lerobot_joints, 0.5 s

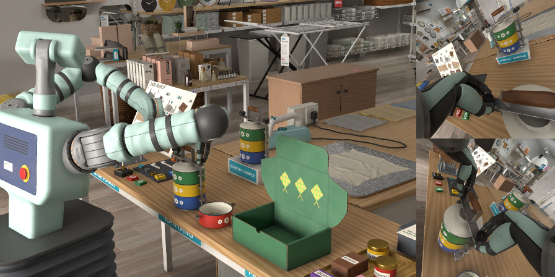R joints 98 81 -90 117 -102 44 -155, 501 -178 187, -10 19 -98, 88 47 0, 21, tips 12 22 105, 18 57 106, 3 55 105. L joints 123 28 -103 96 102 -88 160, 527 -36 187, 11 -18 -98, -85 -53 0, 20, tips 13 -23 105, 18 -55 106, 3 -56 106. Torso joints 220. Base. Camera -775 -1477 812, 68 67 -29, 69 -72 -4
{"right_j1.pos": 98.2, "right_j2.pos": 81.4, "right_j3.pos": -90.1, "right_j4.pos": 116.7, "right_j5.pos": -102.4, "right_j6.pos": 44.4, "right_j7.pos": -155.4, "right_grip.pos": 26, "right_thumb_x.pos": 12.4, "right_thumb_y.pos": 22.5, "right_thumb_z.pos": 104.6, "right_index_x.pos": 17.7, "right_index_y.pos": 57.3, "right_index_z.pos": 105.7, "right_middle_x.pos": 3.4, "right_middle_y.pos": 55.0, "right_middle_z.pos": 105.5, "left_j1.pos": 123.1, "left_j2.pos": 27.7, "left_j3.pos": -103.4, "left_j4.pos": 96.2, "left_j5.pos": 101.5, "left_j6.pos": -88.4, "left_j7.pos": 159.9, "left_grip.pos": 24, "left_thumb_x.pos": 13.0, "left_thumb_y.pos": -23.1, "left_thumb_z.pos": 104.8, "left_index_x.pos": 17.9, "left_index_y.pos": -54.7, "left_index_z.pos": 105.5, "left_middle_x.pos": 3.1, "left_middle_y.pos": -55.8, "left_middle_z.pos": 106.1, "t1.pos": 219.9, "forward.pos": 0.0, "left.pos": 0.0, "turn_left.pos": 0.0}

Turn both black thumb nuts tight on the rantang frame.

{"right_j1.pos": 99.3, "right_j2.pos": 81.4, "right_j3.pos": -90.7, "right_j4.pos": 121.3, "right_j5.pos": -118.3, "right_j6.pos": 49.4, "right_j7.pos": -132.9, "right_grip.pos": 6, "right_thumb_x.pos": 13.5, "right_thumb_y.pos": 29.6, "right_thumb_z.pos": 102.4, "right_index_x.pos": 17.4, "right_index_y.pos": 50.3, "right_index_z.pos": 103.7, "right_middle_x.pos": 3.3, "right_middle_y.pos": 51.2, "right_middle_z.pos": 103.9, "left_j1.pos": 119.9, "left_j2.pos": 32.1, "left_j3.pos": -100.6, "left_j4.pos": 100.0, "left_j5.pos": 93.6, "left_j6.pos": -83.1, "left_j7.pos": 148.8, "left_grip.pos": 4, "left_thumb_x.pos": 13.1, "left_thumb_y.pos": -31.0, "left_thumb_z.pos": 102.4, "left_index_x.pos": 17.5, "left_index_y.pos": -49.0, "left_index_z.pos": 104.2, "left_middle_x.pos": 4.0, "left_middle_y.pos": -50.2, "left_middle_z.pos": 103.9, "t1.pos": 219.9, "forward.pos": 0.0, "left.pos": 0.0, "turn_left.pos": 0.0}
